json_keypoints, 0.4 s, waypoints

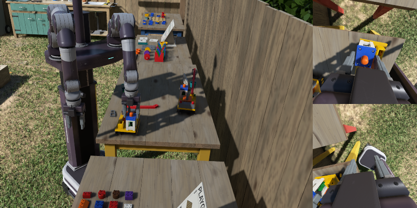R 344 -291 921, 0 0 -100, -75 -67 0, 56. L 453 -22 931, 0 0 -100, -75 -67 0, 59. Base. Camera 1461 -848 1677, -63 63 -46, 69 72 4
{"right": {"points": [344.9, -290.8, 1041.1, 372.8, -265.5, 921.0, 316.0, -316.1, 921.3]}, "left": {"points": [452.3, -22.4, 1050.5, 423.5, -48.3, 930.3, 482.3, 4.0, 930.7]}, "base": [0.0, 0.0, 0.000]}

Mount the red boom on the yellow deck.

{"right": {"points": [345.1, -290.8, 1041.1, 372.7, -265.7, 921.0, 316.3, -315.9, 921.2]}, "left": {"points": [451.9, -23.1, 1088.7, 423.2, -49.2, 968.5, 482.0, 3.2, 968.9]}, "base": [-0.1, -0.1, 0.000]}
